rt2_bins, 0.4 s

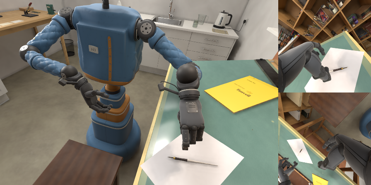R 459 190 1008, 5 99 10, 16 9 -98, 50, tips 17 13 123, 27 80 125, 6 80 124, -16 80 121. L 574 532 1052, 19 19 -96, -95 -22 -23, 27, tips 17 -16 108, 27 -77 109, 6 -43 74, -13 -40 66. Camera 903 440 1464, -77 -18 -61, -29 95 8

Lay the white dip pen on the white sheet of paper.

0 128 128 128 128 128 128 121 128 128 128 128 128 128 128 128 128 128 128 128 127 121 136 128 120 126 181 128 128 128 128 128 128 128 128 129 128 128 128
